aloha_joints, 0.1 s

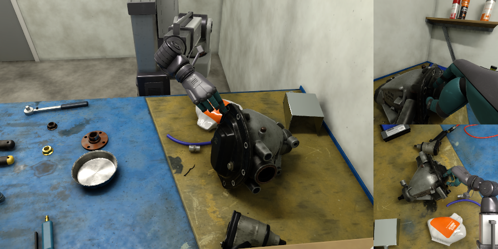R joints 104 106 98 53 -68 -24, 68 -669 1139, 59 -15 -79, 21 -92 33, 9, tips 15 28 122, 15 68 123, 7 36 87, -9 31 78, -18 32 70. Torso joints 598. Camera -97 -1334 1703, 6 73 -69, 100 -8 0
[1.811, 1.845, 0.098, 0.924, -1.183, -0.427, 0.10, 0.015, 0.028, 0.122, 0.015, 0.068, 0.123, 0.007, 0.036, 0.087, -0.009, 0.031, 0.078, -0.018, 0.032, 0.070, 0.598]

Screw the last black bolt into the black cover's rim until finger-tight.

[1.846, 1.798, 0.113, 1.089, -1.249, -0.429, 0.10, 0.015, 0.028, 0.122, 0.015, 0.068, 0.123, 0.007, 0.036, 0.087, -0.009, 0.031, 0.077, -0.018, 0.033, 0.070, 0.598]
